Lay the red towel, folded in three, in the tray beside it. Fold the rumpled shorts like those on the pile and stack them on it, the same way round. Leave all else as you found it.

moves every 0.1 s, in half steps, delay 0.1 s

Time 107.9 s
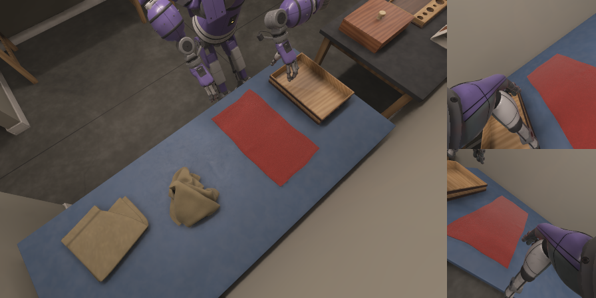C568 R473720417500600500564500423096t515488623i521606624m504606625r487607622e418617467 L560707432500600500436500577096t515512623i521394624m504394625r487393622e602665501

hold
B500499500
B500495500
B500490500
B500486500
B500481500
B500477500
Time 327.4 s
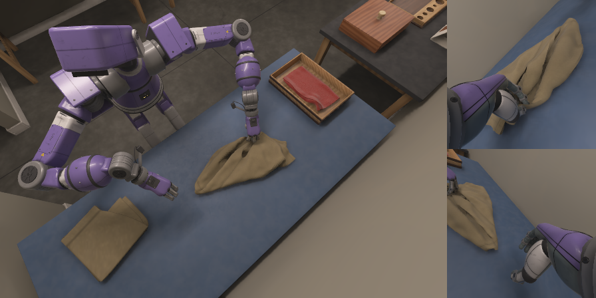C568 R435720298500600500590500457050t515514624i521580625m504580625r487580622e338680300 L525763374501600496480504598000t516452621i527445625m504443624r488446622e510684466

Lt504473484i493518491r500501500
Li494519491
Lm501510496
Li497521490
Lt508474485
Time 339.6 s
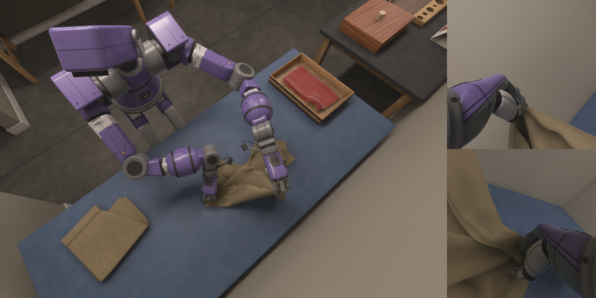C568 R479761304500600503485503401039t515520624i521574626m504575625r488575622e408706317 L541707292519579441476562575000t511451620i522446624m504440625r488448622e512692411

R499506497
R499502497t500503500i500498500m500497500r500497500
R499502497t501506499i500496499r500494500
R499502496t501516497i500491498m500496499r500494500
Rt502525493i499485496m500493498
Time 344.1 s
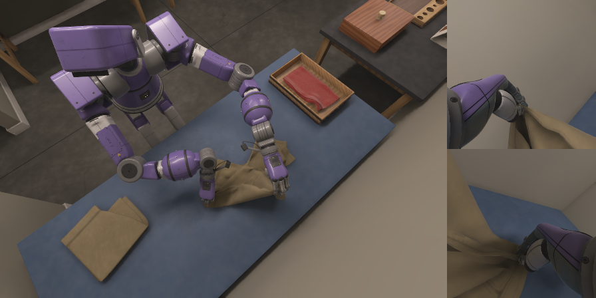C568 R477754297500600500488501401000t512548620i522555625m503558625r488552622e405703312 L541707292519579441476562575000t511451620i522446624m504440625r488448622e512693411

R482460478497494501500m501488495 L496508499
R471464472497494501500 L494510498502500501500
R460466460496494501500i497479490 L492514498504500501500
R453470454496494501500 L490518497e499502497
R450476453496494501500t508527485i497479490 L487524496504500501500
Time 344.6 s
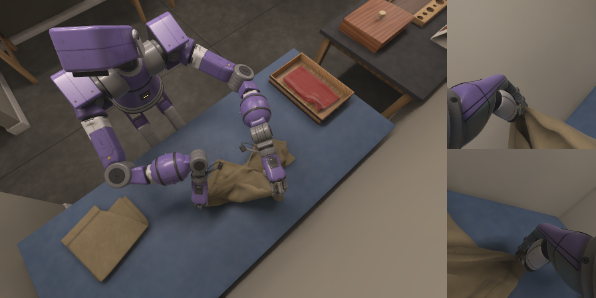C568 R468744288500600497493497400000t512548620i524554625m503558625r488551622e395698305 L539711291518580443476560576000t511451620i522446624m504440625r488448622e511694411

R448486457496494499500 L485526495
R443494461496494501500r500499500e434490476 L475532492504500501500
R436500470496492501500m502487494e427490478 L466538487506500502500
R429506480497490501500e417494483 L456546480506500502500
R424510489498488499500t508526484e412496487 L448556478506500502500
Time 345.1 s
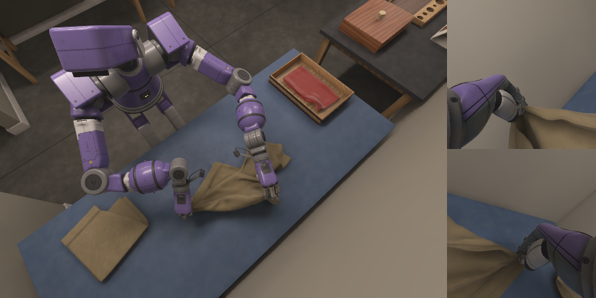C568 R451742279500600493501493400000t511549620i522555625m503559626r488551622e376696299 L531721289517583446475556579000t511451620i522446624m504440625r488448622e508700408

R424508495498490499500 L444560478506500502500
R430510503497490501500 L446558479506500502500
R436512510497488501500 L450558480508500502500
R441514513500488500500 L453562483508500502500
R454512513502490501500 L458558487508500502500
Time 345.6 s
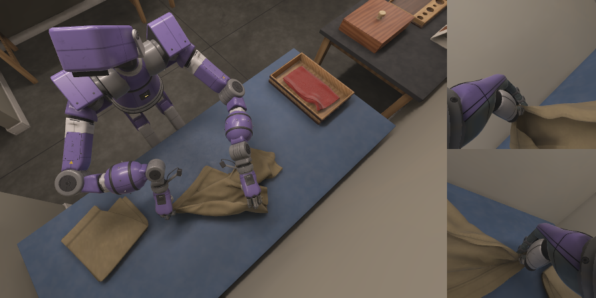C568 R433745281501600491512491401000t511549620i522555625m503559626r488550622e354695299 L517737284515586452474551582000t511451620i522446624m504440625r488448622e500710402

R465510512502490501500 L464550489508498502500
R479506508 L470542489508500502500
R491502503500498500500 L476532490
L481528492504500501500
L483524495
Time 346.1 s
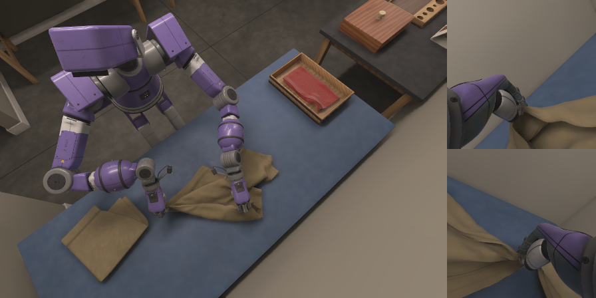C568 R428747283502600491516491402000t511549620i522555625m503559626r488550622e348694300 L509748281514589457473545585000t511451620i522446624m504440625r488448622e494714398

L487516496502500501500
L492512498502500501500
L496506499502500501500
L498502499
hold
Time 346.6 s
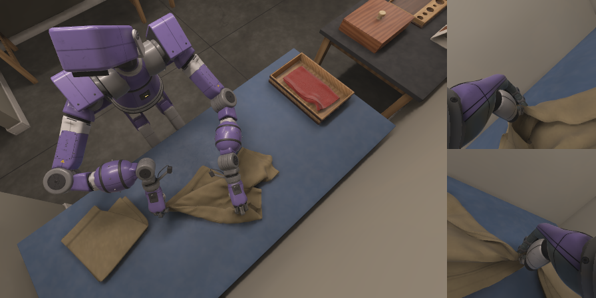C568 R428747283501600492516491402000t511549620i522555625m503559626r488550622e348694300 L507751281513590458473544586000t511451620i523446624m504440625r488448622e492715397

hold
Li497518491
L500502500t507483491i498513494m500510496r500498500
L500504500t505502500i498501499m500503498r500493500
L500504500t504513504i498495501m500501500
L500504500t504521504i499488501m500495500r500491500
Lt505516504i499493501m500498500r500497500
L497494503502500501500t501512501i499492501m500494500r500493500
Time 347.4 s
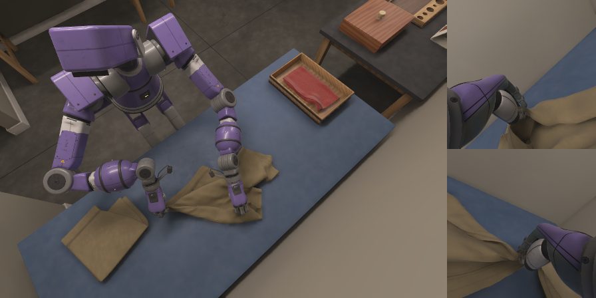C568 R428747283501600492516491402000t511549620i522555625m503559626r488550622e348694300 L507752281513590458473544586008t514463624i522441625m504440625r488440622e492715397

L496484507504500501500t500502500i499498500m500498500r500497500
L495476511504500501500t499505500i500494500m500493500r500492500e519484508
L491470516506500502500t499500500i500499500m500498500r500498500e521484513
L483458528510498503500t500506500i500494500m500494500r500493500
L473456540513496504500t500501500i500499500m500499500r500498500
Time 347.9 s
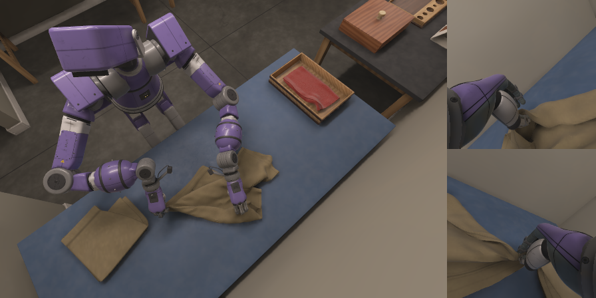C568 R428747283501600492516492402000t511549620i522555625m503559626r488550622e348694300 L505746284512592462472540587027t515474625i521432626m504432625r488432622e496713400

L461458551515496507500t500507500i500493500m500494500r500494500
L453466559517496507500t500506500i500494500m500494500r500494500
L446480565517494507500
L441494568517494507500e509502524
L439500569517494507500
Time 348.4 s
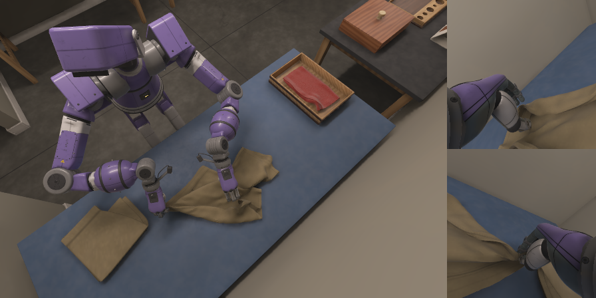C568 R428747283502600492516491402000t511549620i522555625m503559626r488550622e348694300 L494738298509596474467528590042t515481625i521425625m504425625r488424622e499712405

L436500572517494507500t500501500
L439500569519494506500
L446502559517494505500
L451512552513494506500
L456522547509494505500e492514512
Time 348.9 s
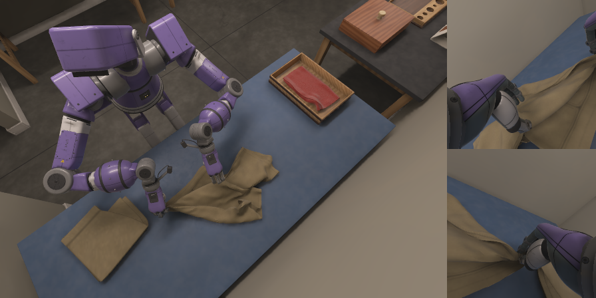C568 R428747283501600492516491402000t511549620i522555625m503559626r488550622e348694300 L479738317505599488461513591044t515483625i521424625m504424625r488423622e500715410

L460532542507494504500e490516514
L464538535507494504500
L473536525508494502500
L483526516506494502500
L489514507
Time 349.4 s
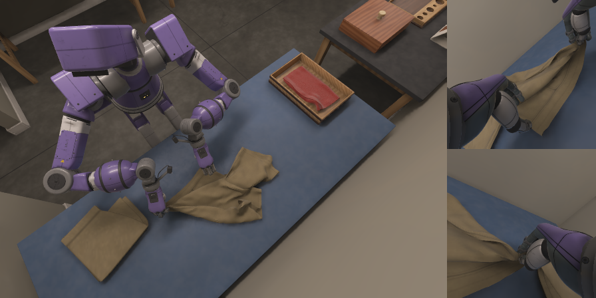C568 R428747283501600492516491402000t511549620i522555625m503559626r488550622e348694300 L469746328503600495455505589044t515483625i521424625m504424625r488423622e497720414

hold
hold
hold
R499494502500498500500 L505492506500502500500
R501486503 L509484513500504500500
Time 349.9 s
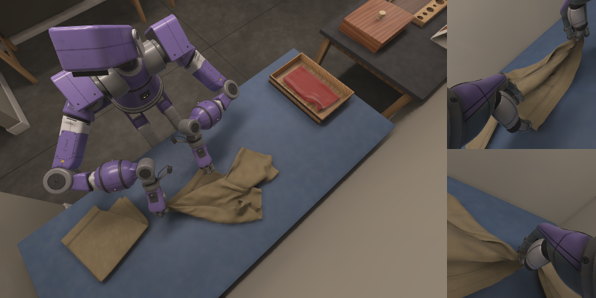C568 R428746283501600492517492402000t511549620i522555625m503559626r488550622e348694300 L468747329502600497454504589044t515483625i521424625m504424625r488423622e496721414

R506476502500498500500 L514478523500504500500
R508470502500496500500 L518476529502504501500
R511462505498496499500e507482492 L521476534502506501500
R513452506496494499500 L524478539500510500500
R519442508498492499500 L528480546500510500500
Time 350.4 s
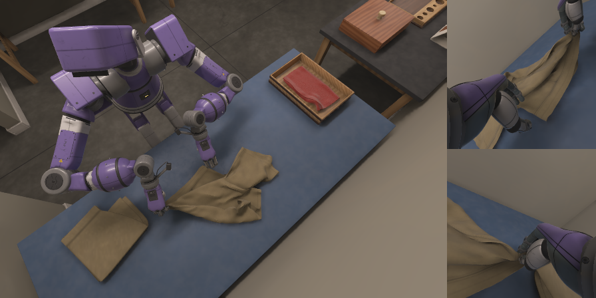C568 R430737284502599490520490403000t511549620i522555625m503559626r488550622e349690299 L473741338502600497460504591044t515483625i521424625m504424625r488423622e502717422

R522432509498492499500 L532482554500508500500e529466568
R524424511496494499500 L533484554500508500500
R526422512496494499500 L532486552500510500500
R527424513497492501500 L526492546502510501500
R529424513496494501500e537468488 L524494539502508501500
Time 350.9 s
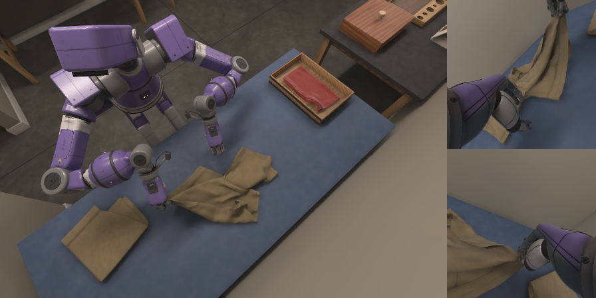C568 R436719286504599488526487404000t511549620i522555625m503559626r488550622e354685296 L481737350502600497467504594044t515483625i521424625m504424625r488423622e508709438

R529426515494492498500e536466490 L518496531500506500500
R530428518495490496500e535470494 L513498525500506500500
R533424521493490496500e541470496 L512500521500506500500
R535424521492490498500e541456496 L511500518499504502500
R537430522492490498500e535440496 L509502518499504502500
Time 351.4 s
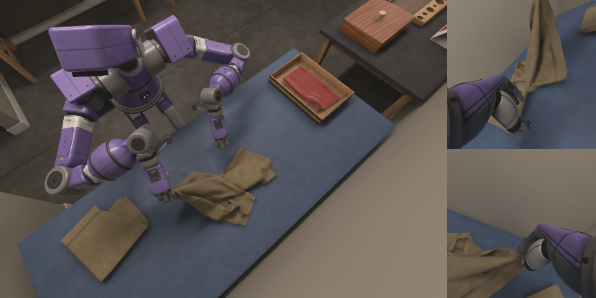C568 R446697291507598482535481408000t511549620i522555625m503559626r488550622e367674294 L486737358501600497473504596044t515483625i521424625m504424625r488423622e510701452

R535430521492490498500e531428501 L508500515500504500500
R532434518493488496500e524444503 L507498511500504500500
R527442515493490496500e519450506 L506500506500504500500
R521450513494492498500e511456504 L503502503
R518450510495492496500e508458507 L503500503
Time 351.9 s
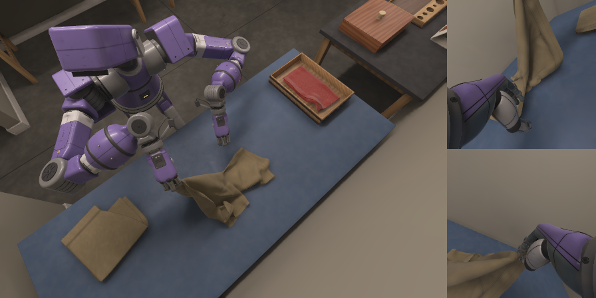C568 R455680296511596476542474413000t511549620i522555625m503559626r488550622e374659295 L487737361501600496476504597044t515483625i521424625m504424625r488423622e510698456

R517456507497494497500 L501500503
R515456507497494497500
R509472505496494499500
R505478504495494496500
R504490501
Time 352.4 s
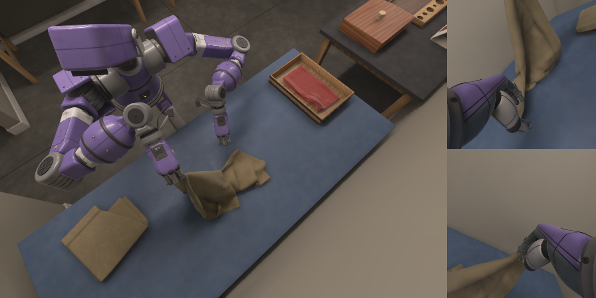C568 R458671297514595474546470416000t511549620i522555625m503559626r488550622e376654296 L488737361501600496476504597044t515483625i521424625m504424625r488423622e510697456

hold
L502500501
hold
hold
hold
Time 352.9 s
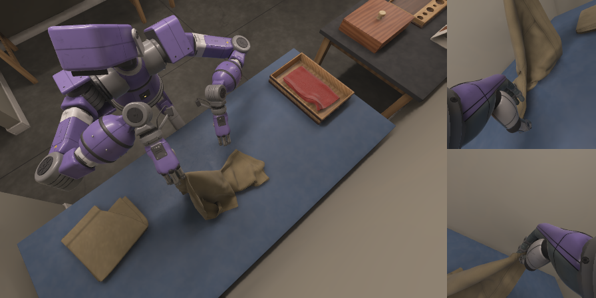C568 R458670297515595473546469417000t511549620i522555625m503559626r488550622e375654296 L488737361501600496476504597044t515483625i521424625m504424625r488423622e510697456

hold
hold
hold
hold
hold
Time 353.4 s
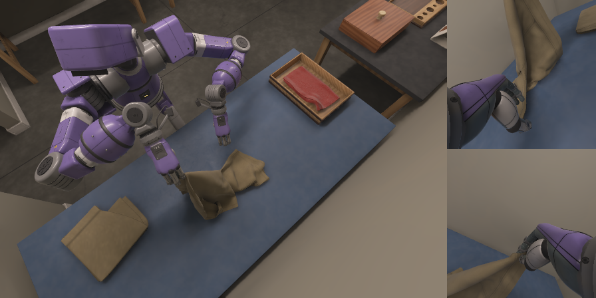C568 R458671297515595473546469417000t511549620i522555625m503559626r488550622e375654296 L488737361501600496476504597044t515483625i521424625m504424625r488423622e510697457

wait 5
R500494500
R501490498
R499482496498498499500
R500474494
R500464492499500497500
R502460492497500497500
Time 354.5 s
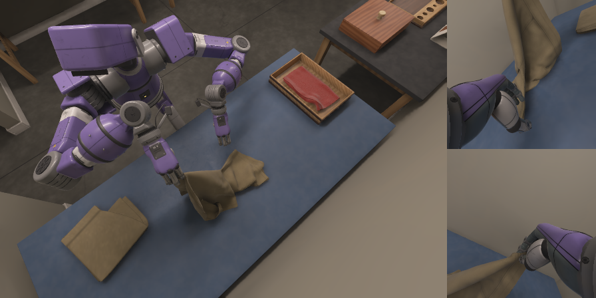C568 R458667296516595472547468418000t511549620i522555625m503559626r488550622e375652296 L488737361501600496476504597044t515483625i521424625m504424625r488423622e510697456

R502464492
R502470494498500499500
R501480496498500499500
R501488496
hold
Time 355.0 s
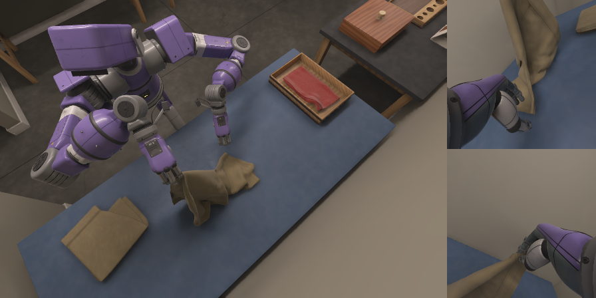C568 R459658294517594471547466418000t511549620i522555625m503559626r488550622e376649297 L488737361501600496476504597044t515483625i521424625m504424625r488423622e510697456

hold
hold
hold
hold
hold
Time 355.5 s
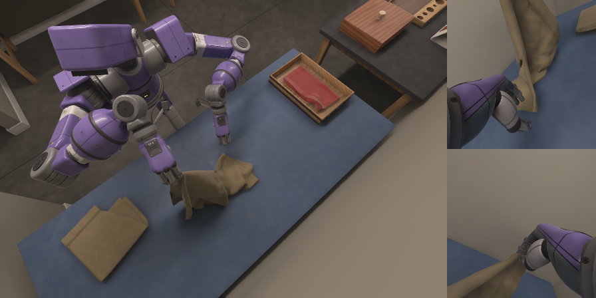C568 R459658294517594470547466418000t511549620i522555625m503559626r488550622e376649297 L488737361501600496476504597044t515483625i521424625m504424625r488423622e510697456

hold
hold
hold
hold
hold
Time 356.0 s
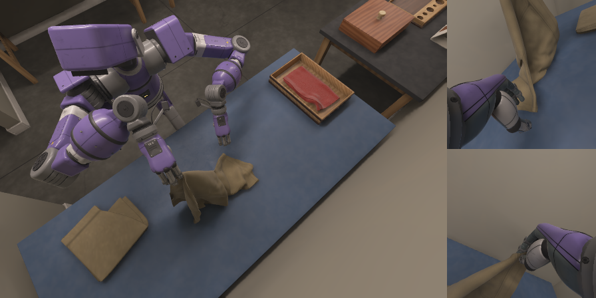C568 R459658294517594470547466418000t511549620i522555625m503559626r488550622e376649297 L488737361501600496476504597044t515483625i521424625m504424625r488423622e510697456

hold
hold
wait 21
R505506504 L498500499
R510516507 L496500499
R519530512500498500500e515510500 L495500496
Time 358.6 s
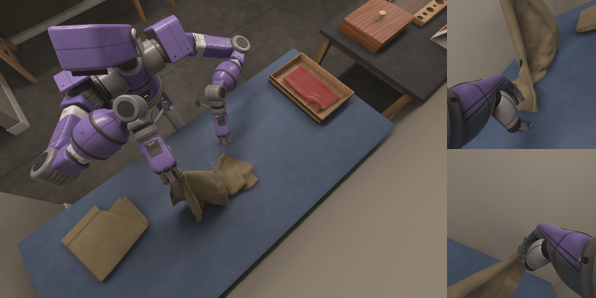C568 R459659294517594470547466418000t511549620i522555625m503559626r488550622e377649297 L488737361501600496476504597044t515483625i521424625m504424625r488423622e510697456

R525540514e517514499 L494500494
R527546515e521516500 L492500493
R530546511501498498500e519520500 L490498491
R534548500498496499500e517522499 L486500490
R539546489498496499500 L485500487
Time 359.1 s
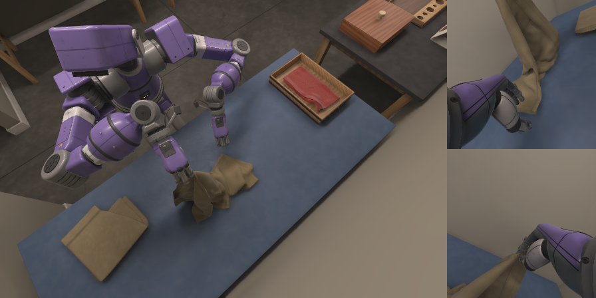C568 R467671297518594471548466419000t511549620i522555625m503559626r488550622e382654297 L485737359501600496476504597044t515483625i521424625m504424625r488423622e510701453

R543548478499496497500 L484502485
R544550467499494497500 L482504484
R538550457497494497500 L479504481
R530548449495494496500 L475504478
R525548441495494496500 L472504475
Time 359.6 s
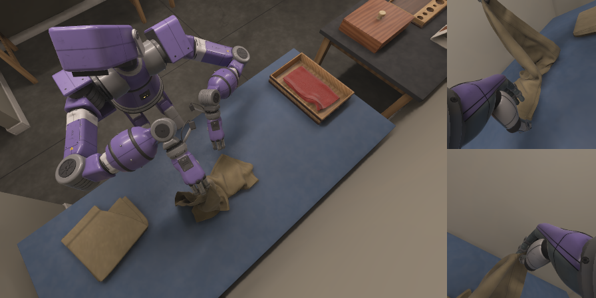C568 R477683290520593470551464422000t511549620i522555625m503559626r488550622e386661296 L481737355501600496476504597044t515483625i521424625m504424625r488423622e509705447

R519546437495494494500e483526495 L473504473
R518548436494494494500 L473504471
R516548436493492496500 L472506468
R513550439495494496500 L471506466
R510548440494496494500 L469506465
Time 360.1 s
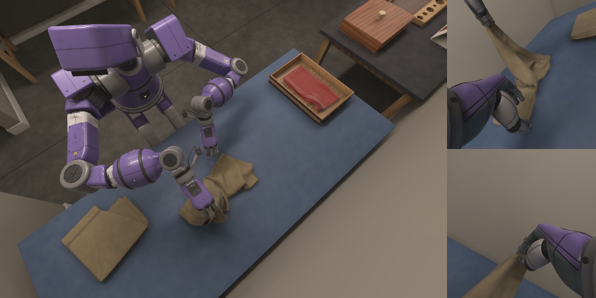C568 R483696273524591466554459427000t511549620i522555625m503559626r488550622e383669295 L473739348501600496476504597044t515483625i521424625m504424625r488423622e506711435

R508552442494496494500 L468506463
R504552445495496494500 L468506461
R504550447495496494500e496524501 L470506461
R503550449494496494500e497522501 L470506461e486510450
R502546454494498494500 L473506465
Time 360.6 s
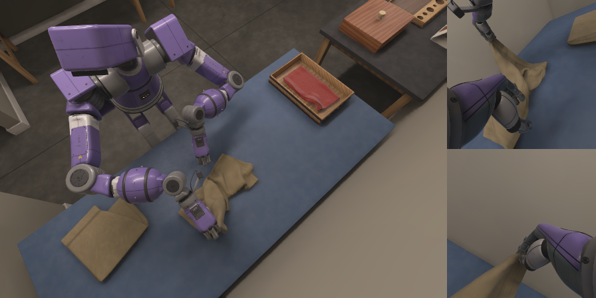C568 R485711256530588463555452431000t511549620i522555625m503559626r488550622e381678296 L464740336501600497476503597044t515483625i521424625m504424625r488423622e500717418

R500542460494498494500 L476504470
R500538465 L479502473
R500538466497498497500 L481502473
R500530473495500496500 L486502479
R498522479495500496500 L490502486
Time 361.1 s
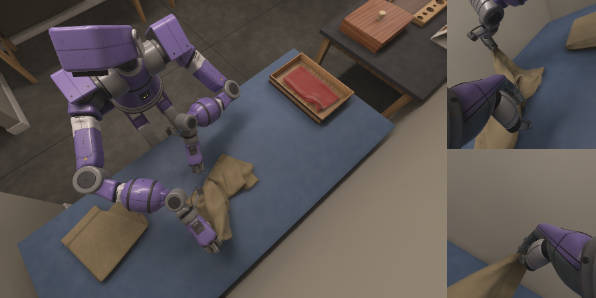C568 R485722246534585460554447435000t511549620i522555625m503559626r488550622e382685297 L458741329501600497476504597044t515483625i521424625m504424625r488423622e496719410

R499510489 L494502494
hold
L500500500
hold
hold
L498500493
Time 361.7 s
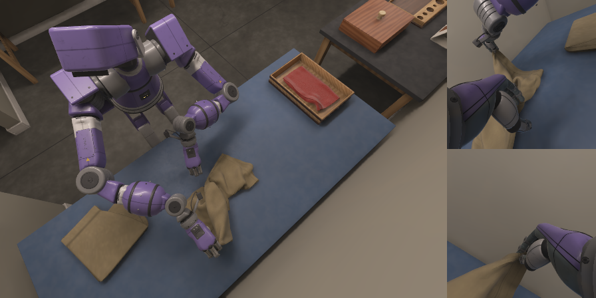C568 R485724244535584458554445436000t511549620i522555625m503559626r488550622e382686297 L457742327501600496476504597044t515483625i521424625m504424625r488423622e495719409

L492500485500498500500
L485500472500496500500
L479502460500496500500r500501500
L475504446500494500500
L472506435500490500500t500499500
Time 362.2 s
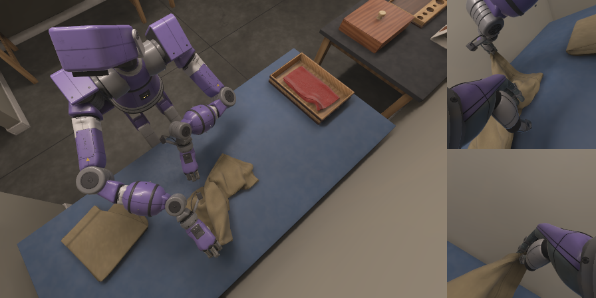C568 R485724244535584458554446435000t511549620i522555625m503559626r488550622e382686297 L453742320501600497474503596044t515483625i521424625m504424625r488423622e492720403

L472508429500490500500e459492435
L474510427498490499500e460488440
R500500500 L478512428498490499500
L481514431498490499500
L487520433498488499500
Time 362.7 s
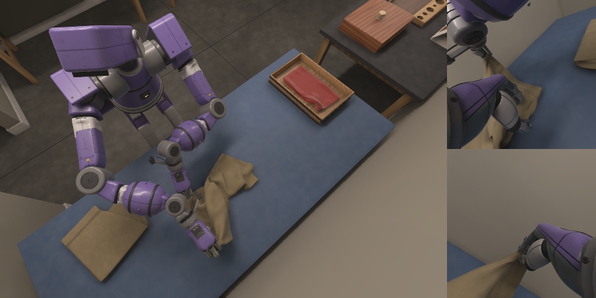C568 R485724244535584458554446435000t511549620i522555625m503559626r488550622e382686297 L446745301501600497465503593043t515482625i521424625m504424625r488424622e480718386

L490528436498486499500e463480457
L496530446498488499500e478472462
L499526456498490499500e485470468
L501520471e489478480
L501512484499496502500e495486488
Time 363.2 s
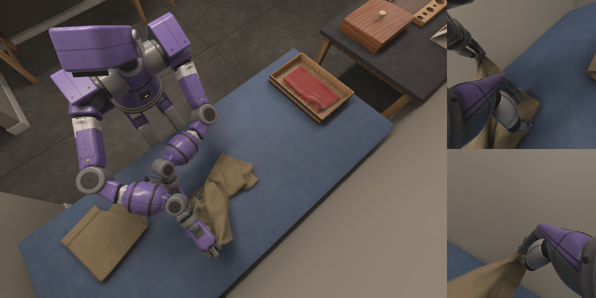C568 R485724243535584458554446435000t511549620i522555625m503559626r488550622e382686297 L444752286502600497455503589043t515482625i521424625m504424625r488424622e471712375

hold
L501502498
L503498499498500499500
hold
hold
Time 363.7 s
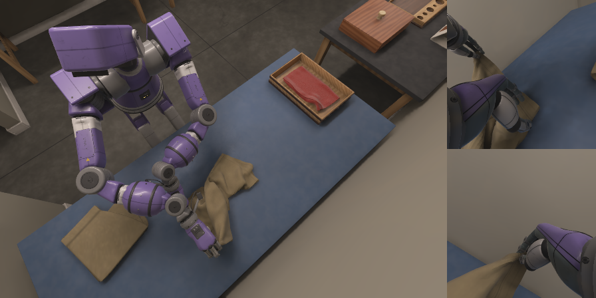C568 R485724244535584458554446436000t511549620i522555625m503559626r488550622e382686297 L444753285501600497454504589043t515482625i521424625m504424625r488424622e470710374

L498504499
L499508497e502490494
L498516493e502488492
L499520491e498490493
L498528493e498492493
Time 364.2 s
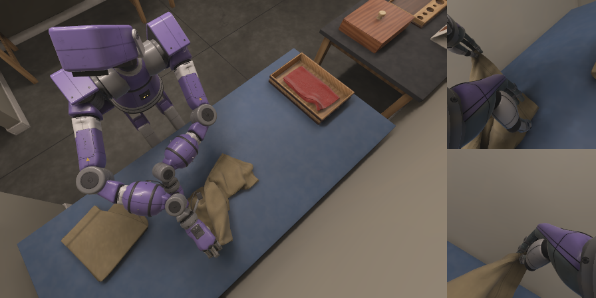C568 R485724244535584458554446435000t511549620i522555625m503559626r488550622e382686297 L444756284502600497454503589043t515482625i521424625m504424625r488424622e470708373

L499530496e500490494
L501532498e499494496
L498524499500500500500e499496497
L497518501e499496497
L500510500t500498500i500502500m500502500r500502500e501494496
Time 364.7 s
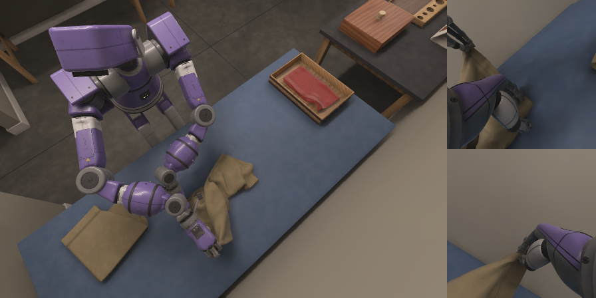C568 R485724244535584458554446435000t511549620i522555625m503559626r488550622e382686297 L443763283502600497454504589043t515482625i521424625m504424625r488424622e470706371

L503504499t500495499i500503499r500506500
L503504499t500498500i500502500m500502500r500502500
L503502497t500495499i500503500r500504500
R500500500 L501502496t501488498i500507499m500503499r500503500
Lt502477494i500513497m500507498r500504500
